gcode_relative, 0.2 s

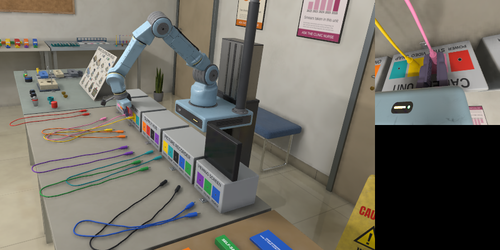R 506 -30 59, -25 1 -97, -1 -100 0, 11. Base. Camera 1022 1463 630, -48 -80 -37, -87 49 7

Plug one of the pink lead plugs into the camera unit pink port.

G91 G1 X-8.2 Y-0.4 Z-0.2 A0.0 B0.0 C0.0 S0.0
